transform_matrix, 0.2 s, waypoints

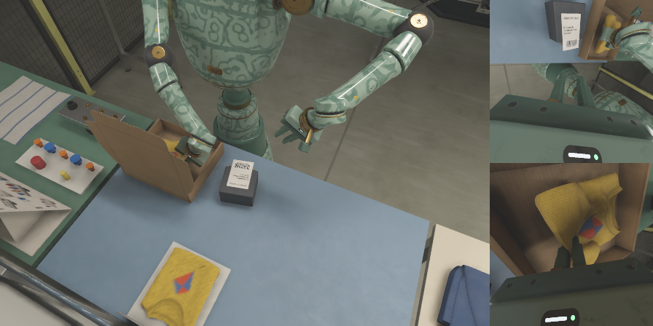R 386 -22 60, -1 -50 -87, -1 -87 50, 6. L 295 316 274, -1 -57 -82, -1 -82 57, 22. Base. Camera 900 502 1060, -49 -26 -83, -43 90 -3
right matrix: 1.000 -0.010 -0.013 0.386 -0.015 -0.868 -0.497 -0.022 -0.006 0.497 -0.868 0.060; gripper: 0.006
left matrix: 1.000 -0.010 -0.012 0.295 -0.016 -0.823 -0.568 0.316 -0.004 0.568 -0.823 0.274; gripper: 0.022
base: 0.000 0.000 0.000

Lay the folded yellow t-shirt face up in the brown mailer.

right matrix: 1.000 0.000 -0.011 0.386 -0.006 -0.890 -0.456 -0.009 -0.010 0.456 -0.890 0.056; gripper: 0.000
left matrix: 1.000 -0.010 -0.012 0.295 -0.016 -0.823 -0.568 0.316 -0.004 0.569 -0.823 0.274
